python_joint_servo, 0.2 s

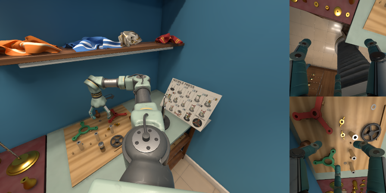R joints 90 86 -92 91 -124 107 52, 380 -586 148, -1 0 -100, -15 99 0, 92, tips 0 -54 147, 46 27 147, -47 27 147. L joints 111 9 -88 90 -109 117 -47, 452 -29 325, 0 0 -100, 0 -100 0, 142, tips 0 82 147, 71 -41 147, -71 -41 147. Torso joints 373. Base. Head -84 32. Camera 35 -93 629, 9 -84 -53, -99 -10 0
right.servo_j([1.569, 1.494, -1.599, 1.584, -2.167, 1.871, 0.910])
right.gripper.move(0.092)
right.move_thumb(0.000, -0.054, 0.147)
right.move_index(0.046, 0.027, 0.147)
right.move_middle(-0.047, 0.027, 0.147)
left.servo_j([1.934, 0.155, -1.536, 1.565, -1.896, 2.040, -0.821])
left.gripper.move(0.142)
left.move_thumb(0.000, 0.082, 0.147)
left.move_index(0.071, -0.041, 0.147)
left.move_middle(-0.071, -0.041, 0.147)
torso.move(0.373)
base.move(0.000, 0.000, 0.000)
head.move(-1.466, 0.560)

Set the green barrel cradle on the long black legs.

right.servo_j([1.492, 1.291, -1.587, 1.397, -2.132, 1.772, 1.105])
right.move_index(0.047, 0.027, 0.147)
